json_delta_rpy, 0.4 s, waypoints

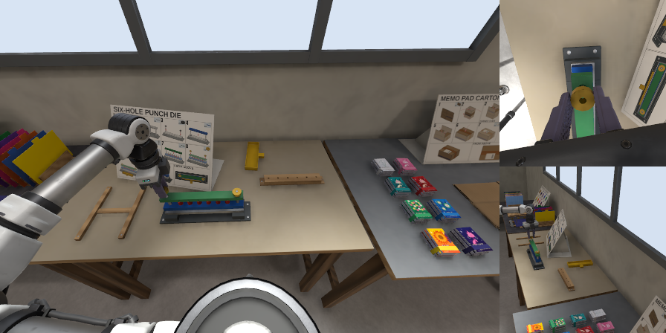R 626 258 143, 0 -1 -100, 98 18 0, 28. Base. Camera 251 -2 610, 71 -2 -71, -3 -100 0

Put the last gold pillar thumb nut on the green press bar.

{"arm": {"position": {"x": 0.0, "y": 0.0, "z": -7.6}, "grip": 0.00}, "base": {"forward": 0.1, "left": 0.0, "turn_left": 0.0}}
